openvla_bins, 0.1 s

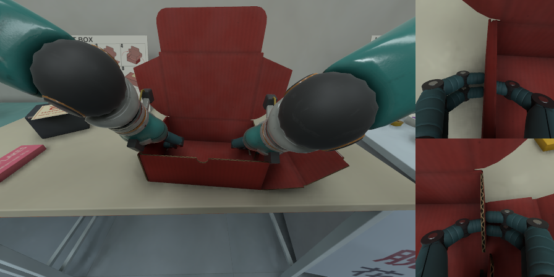R 116 23 365, 3 20 98, 100 3 -4, 0, tips 0 -8 128, 12 7 129, -12 7 130. L -119 19 365, 3 34 94, 100 6 -6, 4, tips 0 15 128, 12 -7 130, -12 -7 130. Base. Head 0 35. Camera 245, 0 -82 -57

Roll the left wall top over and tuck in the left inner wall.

128 128 128 128 128 128 0 128 128 128 128 128 128 128 128 128 127 130 130 128 127 129 0 128 128 128 128 128 128 128 128 128 128 128 128 128 128
